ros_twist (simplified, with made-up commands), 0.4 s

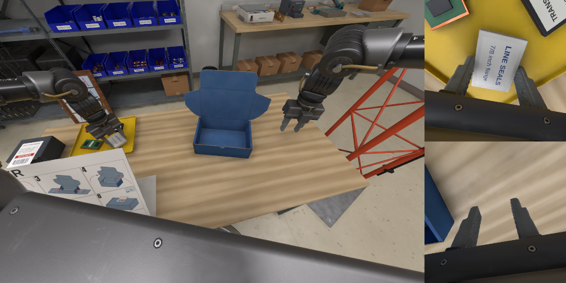R 548 -225 135, 2 0 -100, 7 -100 0, 44. L 441 525 25, 0 0 -100, 87 -49 0, 56. Base. Head 10 54. Camera 123 13 556, 59 10 -80, 17 -98 0

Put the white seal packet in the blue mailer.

right_twist: {linear: {x: 0.000, y: 0.000, z: 0.000}, angular: {x: 0.00, y: 0.00, z: 0.00}}
right_gripper: {position: 0.044}
left_twist: {linear: {x: 0.001, y: 0.001, z: 0.073}, angular: {x: 0.00, y: 0.00, z: 0.00}}
left_gripper: {position: 0.047}
cmd_vel: {linear: {x: 0.000, y: 0.000}, angular: {z: 0.000}}
head: {pan: 0.00, tilt: 0.00}
